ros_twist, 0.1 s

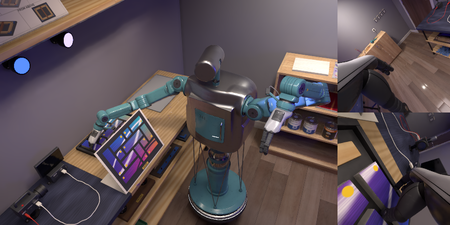R 551 -622 35, 5 -33 -94, 98 18 -2, 28, tips 15 17 124, 16 77 125, 6 45 63. L 386 416 510, 0 0 -100, -100 0 0, 96, tips 15 12 123, 21 -106 124, 4 -106 125. Base. Camera 1155 610 1271, -58 -52 -63, -61 79 -9

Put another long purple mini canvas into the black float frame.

right_twist: {linear: {x: 0.000, y: 0.001, z: -0.021}, angular: {x: 0.00, y: 0.00, z: 0.00}}
right_gripper: {position: 0.013}
right_thumb: {thumb_x: 0.000, thumb_y: 0.000, thumb_z: 0.000}
right_index: {index_x: 0.000, index_y: 0.000, index_z: 0.000}
right_middle: {middle_x: 0.000, middle_y: 0.000, middle_z: 0.000}
left_twist: {linear: {x: 0.000, y: 0.000, z: 0.000}, angular: {x: 0.00, y: 0.00, z: 0.00}}
left_gripper: {position: 0.096}
left_thumb: {thumb_x: 0.000, thumb_y: 0.000, thumb_z: 0.000}
left_index: {index_x: 0.000, index_y: 0.000, index_z: 0.000}
left_middle: {middle_x: 0.000, middle_y: 0.000, middle_z: 0.000}
cmd_vel: {linear: {x: 0.000, y: 0.000}, angular: {z: 0.00}}
